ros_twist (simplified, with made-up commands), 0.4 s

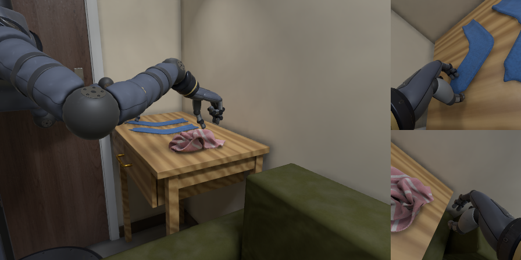R 608 -238 933, 21 3 -98, 97 14 21, 35, tips 15 22 124, 24 72 125, 6 71 125, -10 40 66, -21 39 60. L 471 373 816, 3 1 -100, -96 -26 -3, 47, tips 15 -15 125, 23 -76 125, 6 -77 126, -10 -40 66, -21 -39 60. Base. Camera 218 -963 1144, 41 87 -28, 91 -42 0

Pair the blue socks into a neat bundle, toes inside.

right_twist: {linear: {x: 0.000, y: 0.000, z: 0.000}, angular: {x: 0.00, y: 0.00, z: 0.00}}
right_gripper: {position: 0.035}
right_thumb: {thumb_x: 0.000, thumb_y: 0.000, thumb_z: 0.000}
right_index: {index_x: 0.000, index_y: 0.000, index_z: 0.000}
right_middle: {middle_x: 0.000, middle_y: 0.000, middle_z: 0.000}
right_ring: {ring_x: 0.000, ring_y: 0.000, ring_z: 0.000}
right_little: {little_x: 0.000, little_y: 0.000, little_z: 0.000}
left_twist: {linear: {x: 0.005, y: 0.001, z: -0.003}, angular: {x: 0.00, y: 0.00, z: 0.00}}
left_gripper: {position: 0.035}
left_thumb: {thumb_x: -0.001, thumb_y: 0.005, thumb_z: -0.001}
left_index: {index_x: 0.000, index_y: 0.007, index_z: 0.000}
left_middle: {middle_x: 0.000, middle_y: 0.014, middle_z: -0.001}
left_ring: {ring_x: 0.000, ring_y: 0.000, ring_z: 0.000}
left_little: {little_x: 0.000, little_y: 0.000, little_z: 0.000}
cmd_vel: {linear: {x: 0.000, y: 0.000}, angular: {z: 0.000}}
